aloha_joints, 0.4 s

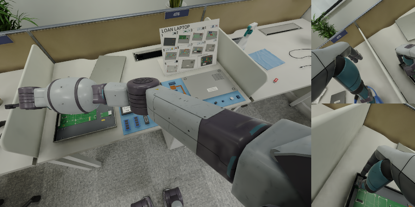R joints 82 -14 -84 62 23 -74 87, 703 407 796, -3 14 -99, 100 -5 -3, 5, tips 21 40 153, 24 75 155, 9 55 88. L joints 35 50 18 106 53 -89 2, 642 580 1022, 0 0 -100, -100 0 0, 119, tips 21 13 152, 30 -130 154, 6 -130 154. Torso joints 481. Base. Head -17 58. Camera 181 -20 1430, 51 -15 -85, -29 -96 0
[0.606, 0.881, 0.307, 1.858, 0.918, -1.548, 0.034, 1.00, 0.021, 0.013, 0.152, 0.030, -0.130, 0.154, 0.006, -0.130, 0.154, 1.431, -0.251, -1.471, 1.078, 0.409, -1.299, 1.512, 0.04, 0.021, 0.040, 0.153, 0.024, 0.075, 0.155, 0.009, 0.055, 0.088, 0.481, 0.000, 0.000, 0.000, -0.290, 1.009]

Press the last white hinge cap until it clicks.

[0.607, 0.882, 0.307, 1.858, 0.919, -1.549, 0.034, 1.00, 0.021, 0.013, 0.152, 0.030, -0.130, 0.154, 0.006, -0.130, 0.154, 1.470, -0.250, -1.500, 1.066, 0.526, -1.290, 1.503, 0.05, 0.021, 0.040, 0.153, 0.023, 0.076, 0.155, 0.009, 0.054, 0.092, 0.481, 0.000, 0.000, 0.000, -0.289, 1.009]
